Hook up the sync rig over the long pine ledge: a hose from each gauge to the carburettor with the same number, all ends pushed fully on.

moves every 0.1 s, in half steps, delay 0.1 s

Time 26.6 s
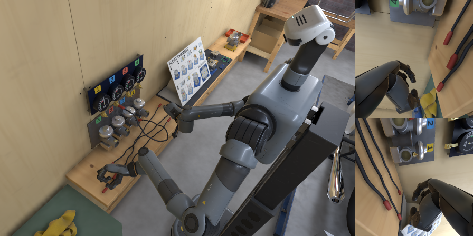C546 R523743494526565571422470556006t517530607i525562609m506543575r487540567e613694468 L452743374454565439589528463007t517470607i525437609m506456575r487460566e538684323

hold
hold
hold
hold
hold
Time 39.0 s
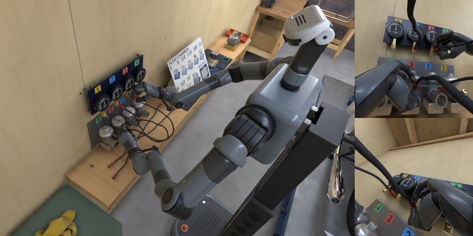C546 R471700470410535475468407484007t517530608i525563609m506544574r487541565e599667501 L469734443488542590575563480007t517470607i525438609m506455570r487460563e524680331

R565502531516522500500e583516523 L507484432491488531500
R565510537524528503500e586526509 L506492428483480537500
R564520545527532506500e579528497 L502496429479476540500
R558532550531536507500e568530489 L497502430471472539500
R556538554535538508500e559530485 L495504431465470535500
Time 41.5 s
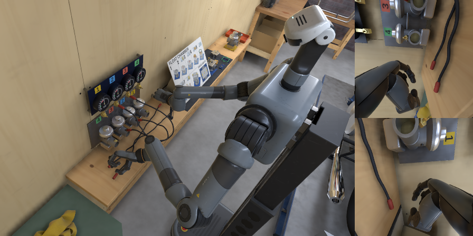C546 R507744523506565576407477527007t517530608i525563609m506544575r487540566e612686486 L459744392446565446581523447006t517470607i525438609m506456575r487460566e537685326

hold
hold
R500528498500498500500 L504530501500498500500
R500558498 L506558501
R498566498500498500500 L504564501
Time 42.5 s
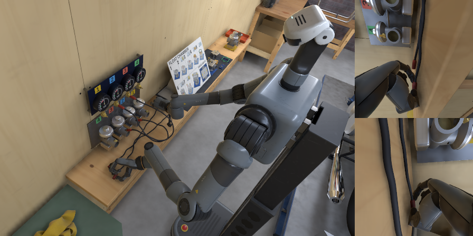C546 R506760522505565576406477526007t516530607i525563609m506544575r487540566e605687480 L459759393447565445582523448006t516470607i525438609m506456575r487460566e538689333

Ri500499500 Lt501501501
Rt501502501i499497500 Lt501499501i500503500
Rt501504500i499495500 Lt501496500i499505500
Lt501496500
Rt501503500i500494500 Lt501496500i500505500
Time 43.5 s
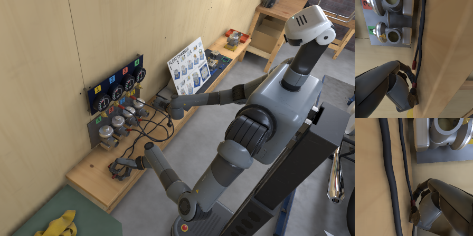C546 R506759522504565576406476526001t517534608i525559610m506544575r487540566e605687480 L459759393447565446582524448000t517465607i525442608m506456574r487460566e538690333

Rt504523486i498478485 Lt505477486i498521486m500500497r500500497
Ri498479486m500500497r500500497 Lm500500497r500500497
Ri498478486m500500497r500500497 Lm500500497
Rt507522486i498478484m500500497 Li498522485m500500497r500500497
Rm500500497r500500497
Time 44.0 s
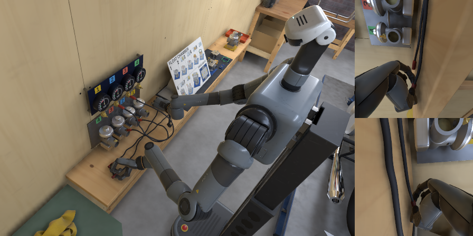C546 R506760522504565576406476526000t514536607i525558609m506544570r487540562e605687480 L459759393447565446582524448000t514463607i525442609m506456569r487460561e538690333

Rm500500497 Lt508478486i498522484m500500497r500499497
R503504503m500500497r500501497 L503504497
R500488498 L504488501
R502468490500498502500m500500497r500501498e523500517 L509468504500502500500m500499498r500499499
R524454475500492518500t507521487i498479485r500501499 L519452496506512508500t508479487i498520485r500499499
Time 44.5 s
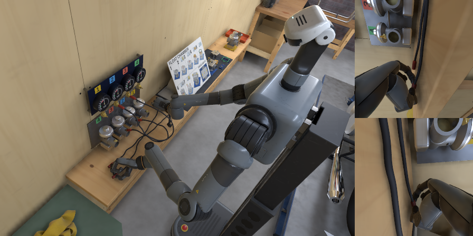C546 R506759522505565576406477526000t514536607i525557609m506544566r487541558e606687481 L460759393447565446582523448000t514464607i525442609m506456565r487459558e538689332

R550454458498484534500t507517490i499483489m500501498r500501499 L535450483513522513500t508483490i499517488m500499498r500499498
R560456450496478544500t507520488i498481487r500501499 L539452480519530517500t507487493i499513492m500499498r500499498
R554458451493476548500t508522485i499479484 L532454487521534517500t507487492i499514491
R542464452487476546500t507523484i498478483 L522456495524536514500t507484490i499516489
R531468456484476545500 L514458501524536512500t507481488i499518487m500500501r500500501
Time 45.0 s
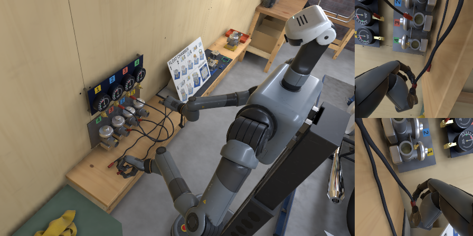C546 R517746510469564570417446513000t515536607i525557609m506545563r486543556e637690485 L467744391429564471563542435000t515464607i525442609m506454562r486457555e543678312

R523470460480476545500 L508458508524536512500t507479487i499520486
R517472461478476544500t508523485 L507456514524536510500t507477485i498522484
R511472461474476543500 L502452519525538506500
R501474461470474540500 L497452524526540504500
R490478463467474538500 L491454531526542502500
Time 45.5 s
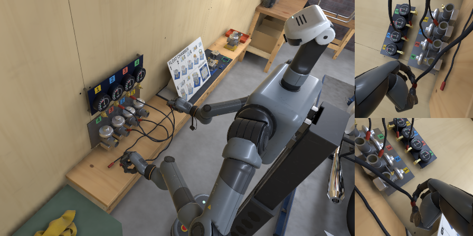C546 R520738499435558549439422511000t514536607i525557609m506545563r486543556e647689484 L469733395421560508539560430000t514464607i525443609m506454563r486457556e542668303

R479482467464474533500 L483456537527542500500
R472486469461476528500t508522486i498479485e470494522 L478454544527542498500
R464488469457474525500t508518489i499483488m500501499r500501499e458494523 L476450552526542496500
R456490469456474521500t507514492i499487491m500501498e449496517 L472448559524544493500
R449494470456474515500t506511494i499489494 L469448563525544489500t509479486i499520485
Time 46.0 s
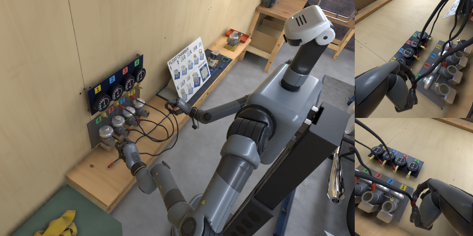C546 R513732488411544508460414532000t515536608i525557609m506545563r486543556e639687489 L464718410435553555510578438000t514464607i525443609m506454563r486457556e529659305

R441496472453472508500m500499500 L465446566523546487500t509481488i499518487
R436498475452470504500 L462444569522548486500i499517487
R440500482456472496500t505512493i499488493r500500501 L457444562520546486500i499518487
R448504492461474489500t505515491i499486491m500500501 L458448552516542485500i499517487
R470502497477482493500t506517489i499484489 L475466531508528490500t507483490i499515490
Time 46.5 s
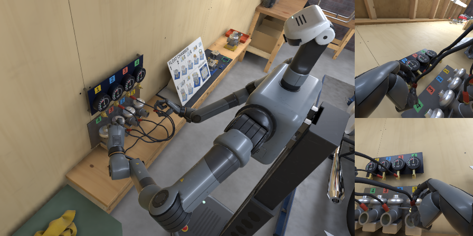C546 R497732480412536468452431554000t517535608i525557609m506545562r486544556e622684493 L454704428471544585496588453000t516465608i525443609m506454563r486457556e510655321

R490500500t506520487i499482487 L493486511t505488493i499511493m500500499r500500499
R502498498498500498500t506519488i499483488 Lt505486492i499512492
Rt505515491i499486491m500500499r500500499 Lt504489493i499510494
R502498500500500500500t505511494i499490494 L500500498
Lm500501501r500500501
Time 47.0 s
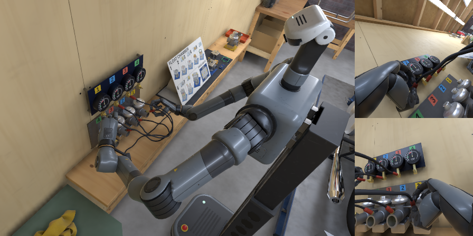C546 R494732479415536461447436556000t517535608i525557609m506545563r486544556e621683493 L453700430480543588495589456000t517465608i525443609m506454562r486457555e508654323

Rm500500501
hold
hold
R502498498
R502498498 L500498498
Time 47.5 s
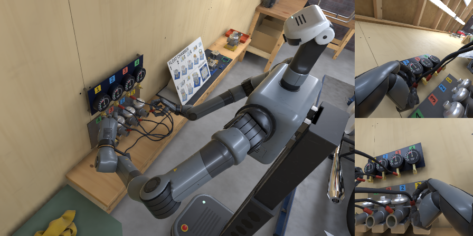C546 R494732480415536461447436556000t517535608i525557609m506545563r486544555e621683493 L453701430480543588495589456000t517465608i525443609m506455563r486457556e508654323

hold
hold
hold
hold
R500500502504506499500 L498498502
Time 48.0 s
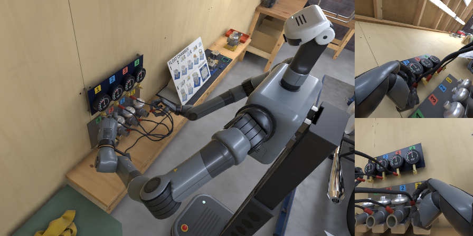C546 R494732479415536461447436556000t517535608i525557609m506545563r486544555e621683493 L453701430480543588495589456000t517465608i525443609m506455563r486457556e508654323

R498502502511512498500 L495498503502500502500
R496504501513514499500 L495498503
R496504501513514499500 L496500501
hold
hold
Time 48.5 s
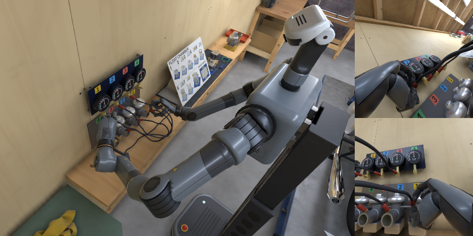C546 R493733480412540473452432555000t518535608i525557609m506545563r486544555e623686489 L451700431479542588495590456000t517465608i525443609m506455563r486457556e507655324

R500498502500502500500
Rt503512493r500499501
R500500498
hold
R498502500 L498498502
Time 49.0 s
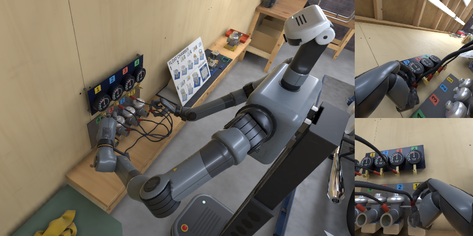C546 R493732480412540474453432555000t517535608i525557609m506545563r486543556e623687489 L451700431479542588495590456000t517465608i525443609m506455563r486457556e507655324

R498504502 L495498503
R495506505 L492498506
R492508506 L490500508
L493500505
Rt504513492i499489494 Lt503487493i499510494
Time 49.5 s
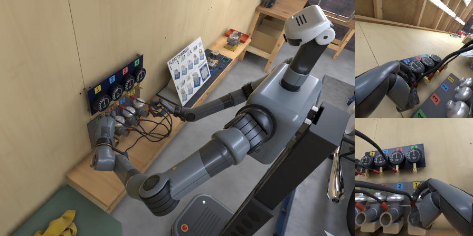C546 R492734481412540474453431555000t517535608i525557609m506545563r486543556e621687489 L450700432479542588495590456000t518466608i525443609m506455563r486457556e507655325

R498502502i499490494
Ri499489494
Rt504517490i499486491 Lt504483490i499513491
R495504503t505519488i499484489 L493500503t504481488i499516490
R490508506t505521486i498482487 L487500505t505478487i499518488
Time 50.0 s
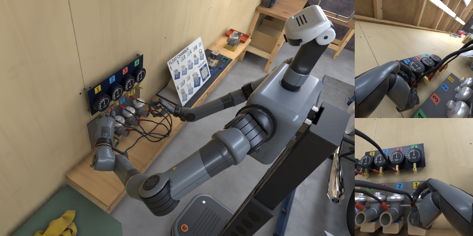C546 R492734481412540474453431555000t517535607i525557609m506545563r486543556e621687489 L450700432479542588495590456000t517466608i525443609m506455563r486457556e507656325

R488510508t506523485i499480486 L482500508t505476485i499519486
R485512511t506524484i498479485 L479502510t505475484i498520485
R483514511 L477502511
R481516512 L477502513500500500500
L477502513
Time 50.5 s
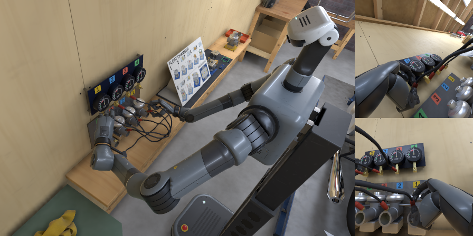C546 R491735482412539474453431555000t517535607i525557609m506545563r486543556e617686488 L449700432480542589494590456000t518466608i525443609m506455563r486457556e506657328

hold
R488510510t504523485i498478483 L481500512t504476484i498521484
L484500509
hold
hold
R492508506e494496507 L488498506
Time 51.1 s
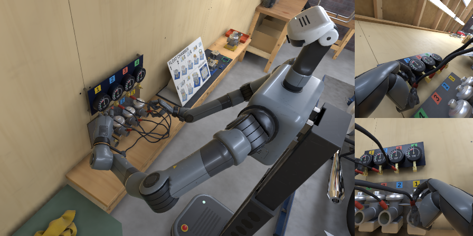C546 R491735482412540474453431555000t517535607i525557609m506545563r486543556e617686488 L448700433480542589494590456000t517466608i525443608m506455563r486457556e506657329

R497504503e502496509 L495498503
R500502502e507498506 L498498502
R502500502t504518490i499483488e506500501 L500498500t504481489i499516489
R502500502t501506497i499494497 Lt501493497i499506497
Rt500499500i500501500 Lt500501500i500499500
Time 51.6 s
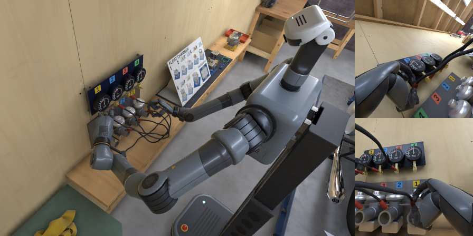C546 R491735482412540474452432555000t516535607i525557609m506545563r486543556e618686489 L448700433479542588494590456000t517466608i525444609m506455563r486457556e506656327

Rt500498500 Lt500502500
R502500502t500497500i500502500 L502498502t500502500i500497500
Rt500497500i500503500 Lt500502500i500497500
Rt500497500i500504500 Lt500504500i500496500
Ri500504500m500499504r500499503
